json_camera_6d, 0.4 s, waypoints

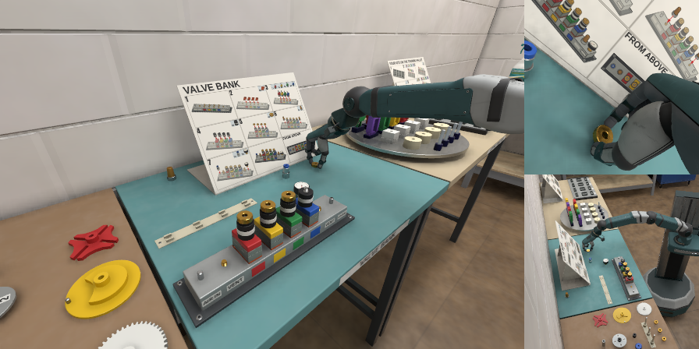R 172 -39 791, 2 88 47, -54 -39 75, 12, tips 15 28 124, 16 66 125, 6 44 74. Base. Camera 360, -2 -88 -47
{"arm": {"position": [0.172, -0.039, 0.791], "rotation": [-0.842, 0.270, -0.468, -0.540, -0.387, 0.747], "gripper": 0.012, "thumb": [0.015, 0.028, 0.124], "index": [0.016, 0.066, 0.125], "middle": [0.006, 0.044, 0.074]}, "base": [0.000, 0.000, 0.000]}

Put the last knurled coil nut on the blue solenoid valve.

{"arm": {"position": [0.172, -0.039, 0.791], "rotation": [-0.842, 0.270, -0.468, -0.540, -0.388, 0.747], "gripper": 0.000, "thumb": [0.016, 0.036, 0.122], "index": [0.016, 0.058, 0.123], "middle": [0.006, 0.044, 0.071]}, "base": [-0.001, 0.000, 0.000]}
